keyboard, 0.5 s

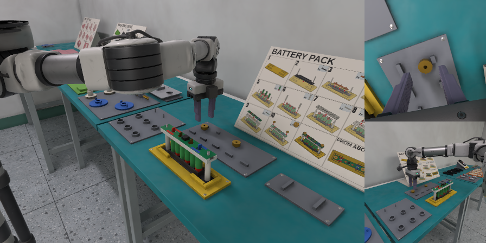R 71 355 750, 0 100 0, 86 -1 50, 42. Base. Camera 409, -1 45 89, 100 1 0

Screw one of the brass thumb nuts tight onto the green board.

> f28
